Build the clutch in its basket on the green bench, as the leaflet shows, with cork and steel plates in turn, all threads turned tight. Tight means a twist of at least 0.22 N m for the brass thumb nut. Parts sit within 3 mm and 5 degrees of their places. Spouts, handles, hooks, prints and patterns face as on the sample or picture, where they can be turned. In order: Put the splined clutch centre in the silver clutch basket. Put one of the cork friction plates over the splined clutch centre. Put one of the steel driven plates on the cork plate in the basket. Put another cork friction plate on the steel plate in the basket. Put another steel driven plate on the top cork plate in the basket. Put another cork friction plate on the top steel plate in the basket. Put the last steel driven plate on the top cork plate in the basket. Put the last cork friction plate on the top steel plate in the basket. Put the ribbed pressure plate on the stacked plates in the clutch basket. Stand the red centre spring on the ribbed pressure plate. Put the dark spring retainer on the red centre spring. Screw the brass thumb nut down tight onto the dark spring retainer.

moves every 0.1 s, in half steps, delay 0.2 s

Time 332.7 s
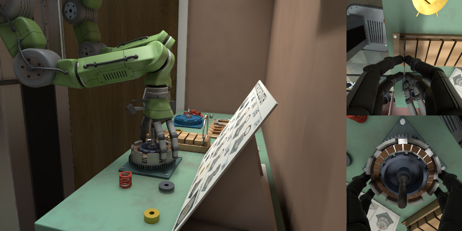C513 R490564420502600500452502588126t518428646i518571646m482568647r482430647e412508416 L485549469492597479596501471000t518507647i518492647m482493648r482508647e419498511

Lt500479488i500527483m500529482r500473483
Rt500501501m500501500 Lt500477486i500530480m500531480r500471481
Rm500501500 Lt500478487i500529481
Rt500501500 Lt500479487
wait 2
R498490501 L498490501
R498476501 L498478501
R497456499 L497458499
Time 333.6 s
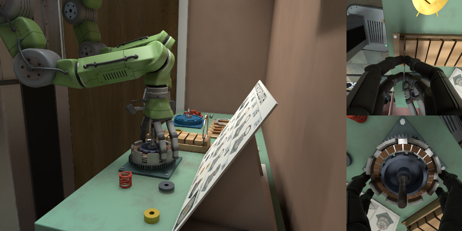C513 R490564420502600500452502588125t518430646i518571646m482571647r482430647e412508416 L485549469492597479596501471000t519505646i518494646m482495646r482506645e419498511

R497440499499500498500 L499440498
R491432501499498491500 L498426497
R481434504499496481500 L500418493
R470446506500496471500 L501416480499498503500
R463460506499496464500 L503422462496494505500
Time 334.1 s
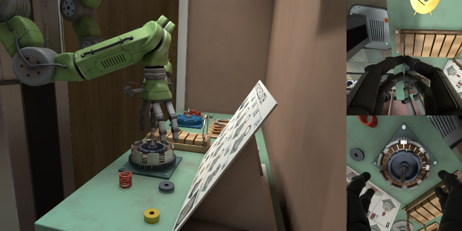C513 R489550421508600499451504587125t518430646i518571646m482571647r482430647e411508416 L485534469493597479596501471000t519505646i518494646m482495646r482506645e420494510

R462468509498494462500 L512440443492488510500
R466470511497494461500 L523458431489482515500
R481470518499494460500 L534478426486478519500
R499470523500494461500 L541494426484474523500
R512470528500494461500 L547502438483474521500
